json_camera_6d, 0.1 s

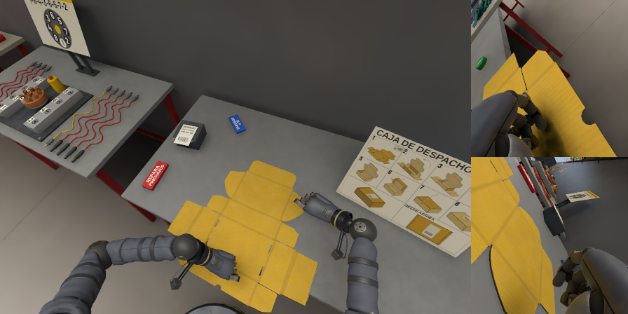R 265 183 873, -6 1 100, -88 -48 -5, 26, tips 17 19 106, 16 75 107, 6 44 74, -10 40 66, -21 39 60. L -35 399 822, 14 44 89, -89 -34 31, 26, tips 16 -19 106, 16 -75 108, 6 -43 74, -10 -40 66, -21 -39 60. Base. Camera 1702, -8 -55 -83
{"right": {"position": [0.265, 0.183, 0.873], "rotation": [-0.480, 0.876, -0.038, -0.875, -0.482, -0.049], "gripper": 0.026, "thumb": [0.017, 0.019, 0.106], "index": [0.016, 0.075, 0.107], "middle": [0.006, 0.044, 0.074], "ring": [-0.010, 0.040, 0.066], "little": [-0.021, 0.039, 0.060]}, "left": {"position": [-0.035, 0.399, 0.822], "rotation": [-0.442, 0.831, -0.337, -0.885, -0.344, 0.312], "gripper": 0.026, "thumb": [0.016, -0.019, 0.106], "index": [0.016, -0.075, 0.108], "middle": [0.006, -0.043, 0.074], "ring": [-0.010, -0.040, 0.066], "little": [-0.021, -0.039, 0.060]}, "base": [0.000, 0.000, 0.000]}

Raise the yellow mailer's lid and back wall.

{"right": {"position": [0.266, 0.184, 0.894], "rotation": [-0.441, 0.895, 0.065, -0.890, -0.428, -0.157], "gripper": 0.026, "thumb": [0.017, 0.019, 0.106], "index": [0.016, 0.075, 0.107], "middle": [0.006, 0.044, 0.074], "ring": [-0.010, 0.041, 0.067], "little": [-0.021, 0.039, 0.059]}, "left": {"position": [-0.034, 0.401, 0.825], "rotation": [-0.439, 0.832, -0.340, -0.887, -0.340, 0.312], "gripper": 0.026, "thumb": [0.016, -0.019, 0.106], "index": [0.016, -0.075, 0.108], "middle": [0.006, -0.043, 0.074], "ring": [-0.010, -0.040, 0.066], "little": [-0.021, -0.039, 0.059]}, "base": [0.000, 0.000, 0.000]}
